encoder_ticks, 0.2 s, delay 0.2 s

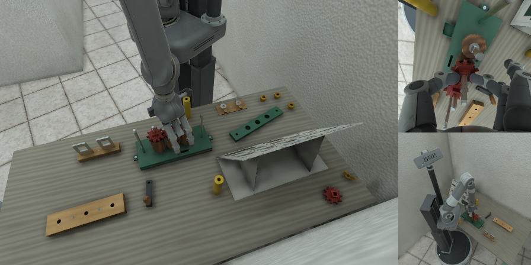R joints -35 33 15 141 -58 13 21, 281 247 147, 2 -1 -100, 21 98 0, 20, tips 0 -22 158, 30 95 176, 0 21 160, -30 95 177. Torso joints 877. Base. Camera 540 627 781, -42 -38 -83, -67 74 0
1650,2425,2213,3649,1383,2193,2282,20,0,-22,158,30,95,176,0,21,160,-30,95,177,877,0,0,2048

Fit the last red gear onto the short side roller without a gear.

1828,2332,2404,3663,1496,2322,2100,31,0,-28,158,30,115,165,0,26,160,-30,114,167,877,0,0,2048
